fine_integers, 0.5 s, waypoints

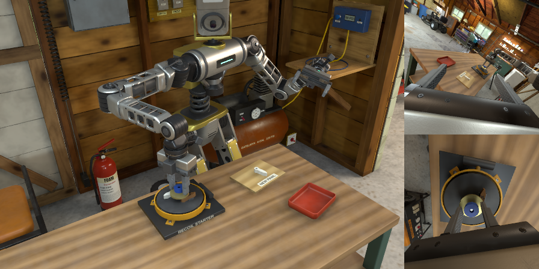R 355 -516 83, 0 0 -100, 99 16 0, 41. L 431 108 236, 28 -96 -7, -90 -29 32, 110. Base. Camera 1015 -1079 745, -61 62 -49, 73 69 -4
35486,-51587,8349,-20355,-23906,47,4064,43120,10801,23609,15759,-8154,11446,11000,0,0,0

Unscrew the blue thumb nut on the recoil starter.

35485,-51588,8317,-30007,-9460,2,4063,43118,10792,23588,15760,-8153,11446,11000,2,0,0
